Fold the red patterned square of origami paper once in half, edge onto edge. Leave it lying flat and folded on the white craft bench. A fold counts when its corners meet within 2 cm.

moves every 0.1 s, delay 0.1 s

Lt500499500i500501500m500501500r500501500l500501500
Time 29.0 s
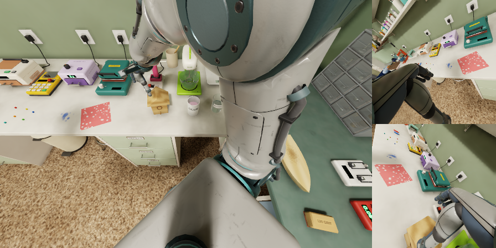C557 R453593356500600499433501574093t515490622i521603619m504605623r487605619l472601598e513504277 L373567281500600500568500426093t515510622i521397619m504395623r487394619l472398598e408528177

L500503506500499500500t500488500i500511503m500512500r500512500l500508504
L501508515500498500500e494501514
L502514527500497499500t500489500i500508502m500511500r500511500e492500525
L502519537499495499500t500488500i500509502m500511500r500510500l500505502e494494537
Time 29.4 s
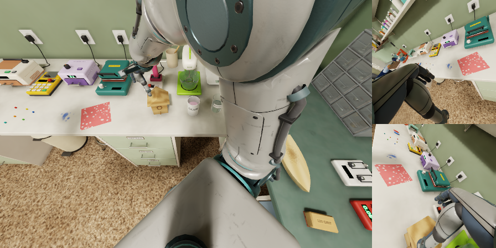C557 R453593356500600499433501574093t515490622i521603619m504605623r487605619l472601598e513504277 L373570287501600500570499428077t515498622i521407622m504407623r488406620l472406602e406527183

L502523545499494500500t500489500i500519501m500512500r500511500l500506502
L503525549500494500500t500491500i500517501m500512500r500511500
L503525548500493499500t500494500i500510500m500512500r500511500l500504502
L502525548500493499500t500495500i500507500m500511500r500511500l500503501
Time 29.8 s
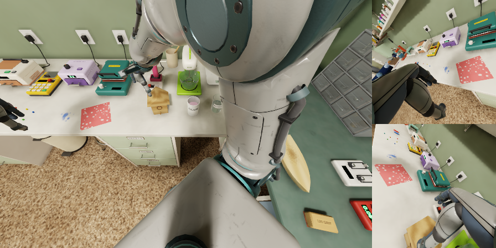C557 R453594356500600499433501574093t515490622i521603619m504605623r487605619l472601598e513504277 L374582309502600498577497436048t515486622i521424623m504423623r488421620l472412605e405525204

L502525549500493500500t500495500m500506500r500505500l500505502
L503524549500494500500t500494500m500504500r500505500l501508502
L503525549500493500500t500492500
L502525548500493500500t500498499i500504499m500503499l500510502
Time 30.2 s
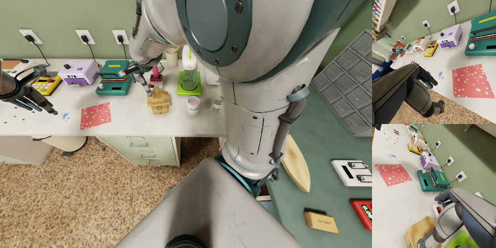C557 R453593356500600499433501574093t515490622i521603619m504605623r487605619l472601598e513504276 L376592328503600497582496443037t515480622i521429623m504428623r488427620l473419607e408531228

L501526548500492500500t502481494i499512497m500507498
L501529546500491499500t500494498i500503499m500502499
L502535542500493500500t501483496i500506499m500504499l500502500
L502541536t499507503i500492502m500496501
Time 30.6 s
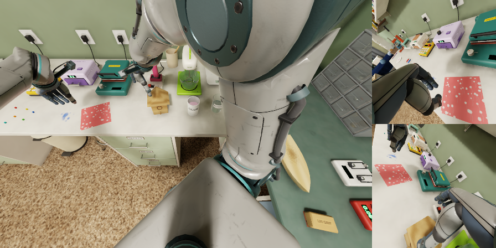C557 R453594356500600499433501574093t515490622i521603619m504605623r487605619l472601598e513504276 L377605347505600497588494453019t516468619i521436622m504432622r488428620l472426608e416546251

L500543523501499501500
L499542510i500493501
L498535503
L499526501
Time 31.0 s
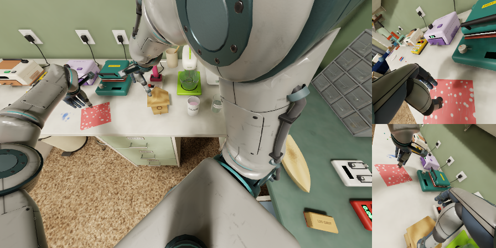C557 R453593356500600499433501574093t515490622i521603619m504605623r487605619l472601598e513504277 L377622354505600497588494453031t515475622i521429623m504429623r488428620l472427608e420560259

L499516500
hold
hold
hold
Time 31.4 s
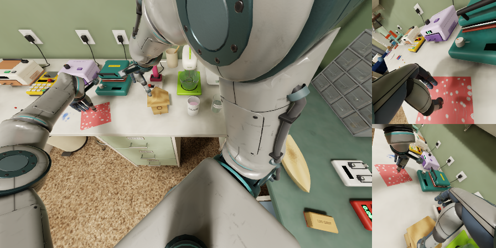C557 R453593356500600499433501574093t515490622i521603619m504605623r487605619l472601598e513504277 L377626354505600498588495453032t515475622i521429623m504429623r488428620l472427608e419562259

hold
L500502500
L499504500
L499506500
L499506501
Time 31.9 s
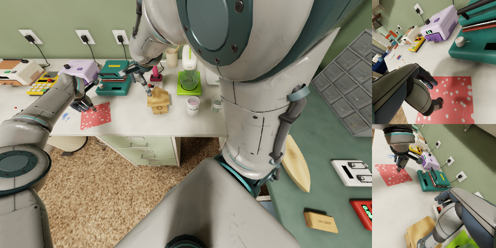C557 R453593356500600499433501574093t515490622i521603619m504605623r487605619l472601598e513504277 L377627354505600498588495453032t515475622i521429623m504429623r488428620l472427608e419563259

L500506501
L500505501
L499505500
L500506500
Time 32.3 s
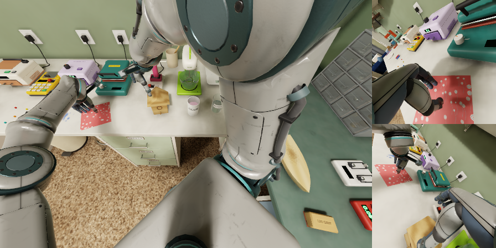C557 R453593356500600499433501574093t515490622i521603619m504605623r487605619l472601598e513504277 L376630354505600498588495453032t515475622i521429623m504429623r488428620l472427608e420565260

L500506500
L500506500
L500506500
L500506500
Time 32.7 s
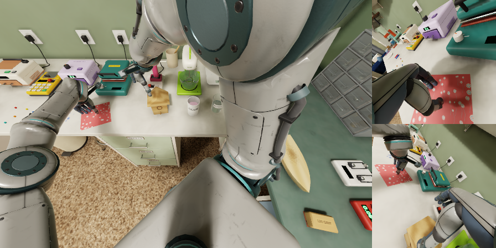C557 R453593356500600499433501574093t515490622i521603619m504605623r487605619l472601598e513504277 L376632354505600498588495453031t515475622i521429623m504429622r488428620l472427608e420567260

L500500500
hold
L500500500
hold
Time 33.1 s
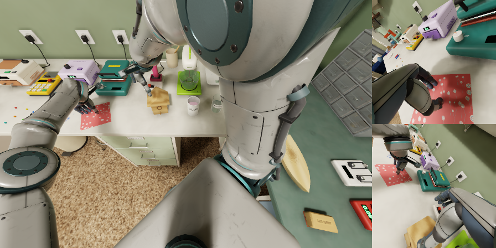C557 R453594356500600499433501574093t515490622i521603619m504605623r487605619l472601598e513504277 L376632354504600498588495453031t515475622i521429623m504429622r488428620l472427608e420566260

hold
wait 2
L500501500
L502501498500502500500
L505501495500505500500
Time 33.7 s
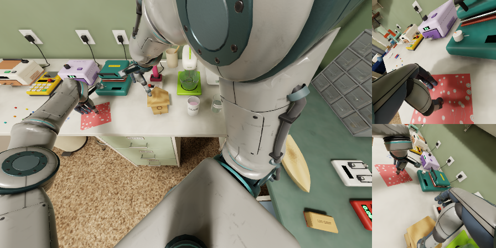C557 R453593356500600499433501574093t515490622i521603619m504605623r487605619l472601598e513504277 L377632354504600498588495452032t515475622i521429623m504429623r488428620l472427608e419566260

L508501490500508500500
L512501485500512500500m500500501
L516501481500515499500
L518501478500517499500
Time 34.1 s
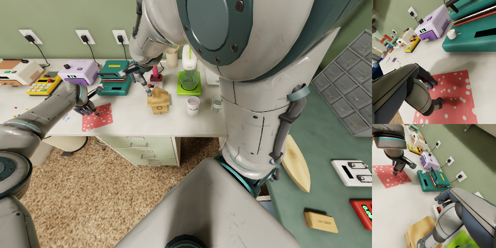C557 R453594356500600499433501574093t515490622i521603619m504605623r487605619l472601598e513504277 L380632349503600497580496441032t515476622i521429623m504429623r488428620l472427608e411556251

L518502478499517499500
L517502480499516499500
L515502483500514499500
L511502486500511499500m499501500
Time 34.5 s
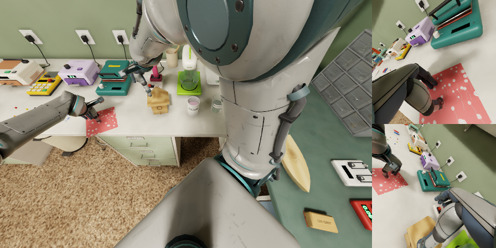C557 R453593356500600499433501574093t515490622i521603619m504605623r487605619l472601598e513504277 L389632339503600497562496422032t515476622i521429623m504428623r488428620l472427608e404549240

L508502490499508499500
hold
hold
hold
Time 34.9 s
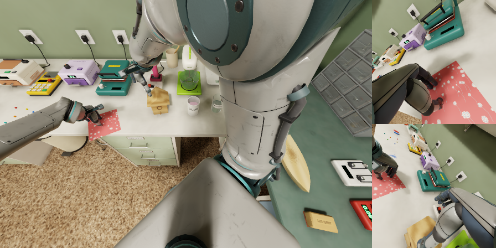C557 R453593356500600499433501574093t515490622i521603619m504605623r487605619l472601598e513504277 L391632337503600496556495417032t515476622i521429623m503429623r488428620l472427608e403548238

L500502500500498500500m501500500
L500503500501496501500m501500499
L501504501501493502500
L502503501502490502500
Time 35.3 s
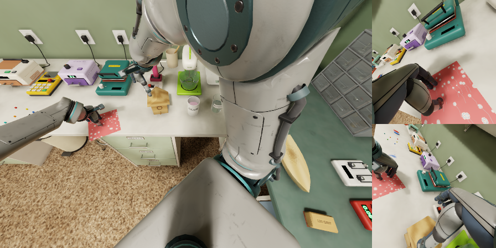C557 R453593356500600499433501574093t515490622i521603619m504605623r487605619l472601598e513504277 L391632337502600498561497421032t515476622i521429623m504429622r488428620l472427608e404547239

L503503501502489502500
L502503501502491502500
L501504501501493501500m500500501
hold
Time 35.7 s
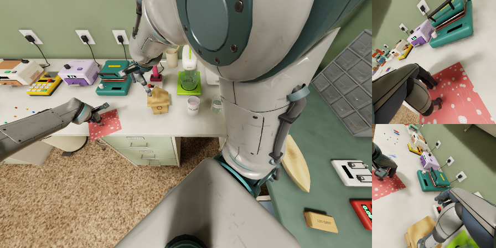C557 R453593356500600499433501574093t515490622i521603619m504605623r487605619l472601598e513504277 L392632337499600500570501428031t513475622i521429623m504429622r488428620l472427608e406545241

Lt504502501
hold
Lt504502501
Lt504502501
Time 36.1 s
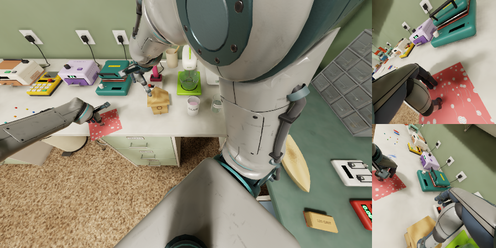C557 R453593356500600499433501574093t515490622i521603619m504605623r487605619l472601598e513504277 L392632337500600500571500430031t513475622i521429623m504429623r488428620l472427608e406545241

hold
Lt504503501m500499500
Lt504503501
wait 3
Lt503503501
hold
hold
Lt502503501
hold
hold
L500503501t501503501
hold
L499503501499501499500
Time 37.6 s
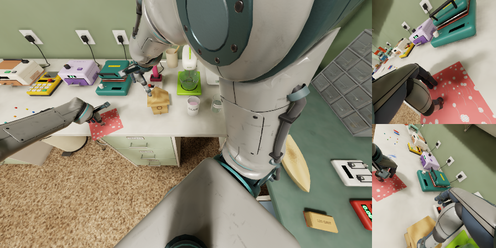C557 R453593356500600499433501574093t515490622i521603619m504605623r487605619l472601598e513504277 L392632337500600500571500430032t516476622i521429623m504429623r488428620l472427608e406545241

L499503501499503499500
L498503500500506500500t500503501
L497504499500509500500
L496504499500512500500t498502501
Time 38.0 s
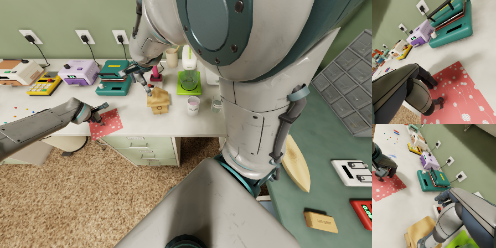C557 R453593356500600499433501574093t515490622i521603619m504605623r487605619l472601598e513504277 L392632337501600500564499424032t518476622i521429623m504429623r488428620l472427608e405546239

L495504498500513501500
L495504497499514501500t496502500
L495504497499515500500
L494504498500516500500t495502500
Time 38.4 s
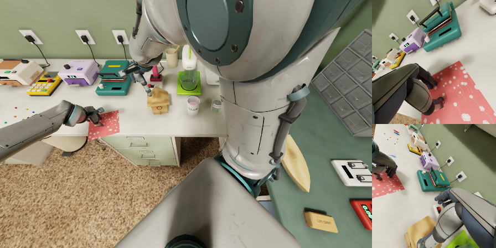C557 R453593356500600499433501574093t515490622i521603619m504605623r487605619l472601598e513504277 L390632336500600499547499412033t516477622i521429623m504429623r488428620l472427608e401548235

L494504498500515500500
L494504497500515500500
L495504498500514501500t497501500
L495504498500512501500
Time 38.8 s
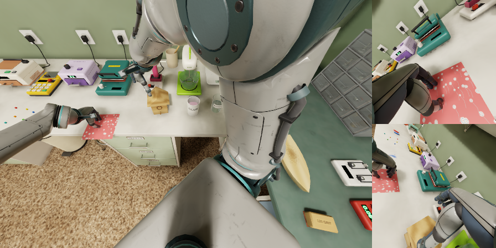C557 R453593356500600499433501574093t515490622i521603619m504605623r487605619l472601598e513504277 L389632335500600499527499404033t515477622i521429623m504429623r488428620l472427608e397552231

L495504498500509500500
L496504499500506500500t497501500
L497504499500503500500
hold
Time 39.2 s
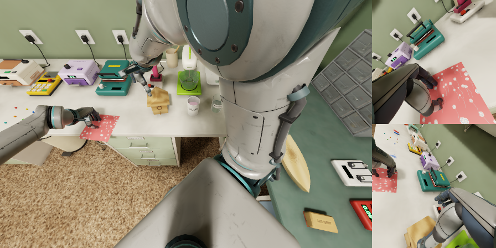C557 R453593356500600499433501574093t515490622i521603619m504605623r487605619l472601598e513504277 L389632335500600499517500402033t515476622i521429623m504429623r488428620l472427608e396555229

hold
Rt516508500i501511495m500515496r499512494l497507496 Lt498500500
Rt524515500i502509496m500520493r498513494l496507496
Rt523527501i503508496m501520492r497514493l495505496 Lt499500501
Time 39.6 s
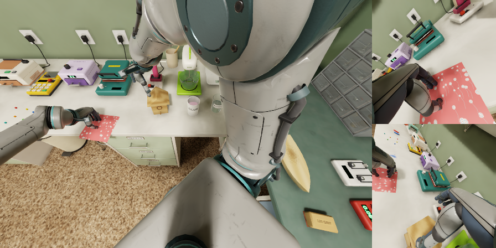C557 R453593356500600499433501574093t533500622i523612615m504621618r486616614l469607595e513504277 L389632335500600500517500401033t514476622i521429623m504429623r488428620l472427608e396555229

Rt517541498i502509495m501519490r497513492l496505496 Lm500501500
Rt512544492i502512493m500518488l497505496
Rt506546484i501512492m500517487r499507494l498505495
Rt502536482i501510493m500513488r499507494l498505495
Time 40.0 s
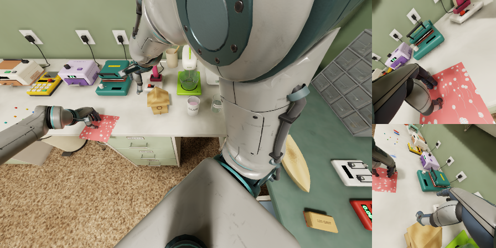C557 R453593356500600499433501574067t547552613i525625608m504642604r484628607l465613590e513504277 L388632334500600499517499401032t514476622i521429623m504430623r488428620l472427608e396555229

Rt500523487i501508494m500509492r499507494l498505495 Lm500499500
Rt498513491i501507494m500506495r499506494l498505495 Lt500501500
Rt500508491i501507494r500506494l498504495
Rt507509482i501506494r500506493l498504495
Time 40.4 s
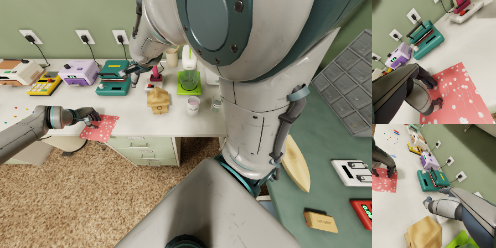C557 R453593356500600499433501574056t546570601i526632601m504650597r483635600l463618584e513504277 L388632334500600499517499401032t514476622i521429623m504429623r488428620l472427608e396555229

Rt509510479i501506493r500506493
Rt505509480r499504495
Rt498506486e508498506
Rt495503491e515496512
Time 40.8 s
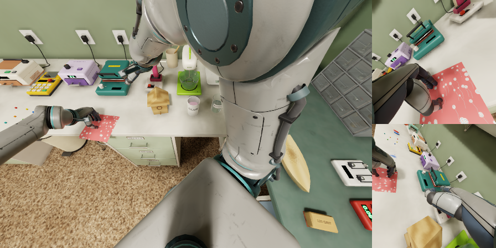C557 R453593356500600499433501574047t554582578i527638595m504650597r482641594l462621581e514503278 L389632335500600499517499401032t515476622i521429623m504429623r488428620l472427608e396555229

Re517497514
Re517498514 Lt500501500
R499500500e516498514
Re516499514
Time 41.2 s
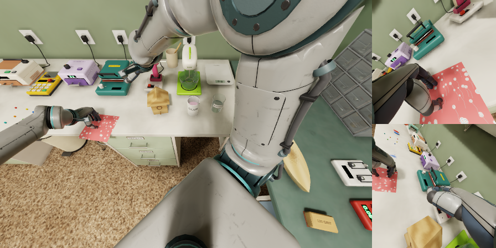C557 R453593356500600499433501574046t550583573i527639594m504650597r482641593l461621581e521502284 L388632334500600499517499401032t515476622i521429623m504429623r488428620l472427608e396555229

R499500500e515500513
Re515501514
Re515501514 Lt501500500
Re516502515
